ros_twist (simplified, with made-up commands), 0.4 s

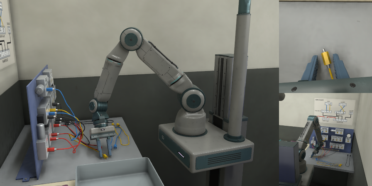R 463 -39 17, -2 50 -87, 100 3 0, 31. Base. Camera 648 1034 555, -30 -92 -23, -95 31 -1

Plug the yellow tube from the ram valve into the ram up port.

twist: {linear: {x: 0.000, y: 0.001, z: -0.002}, angular: {x: 0.00, y: 0.00, z: 0.00}}
gripper: {position: 0.000}
cmd_vel: {linear: {x: 0.000, y: 0.000}, angular: {z: 0.000}}
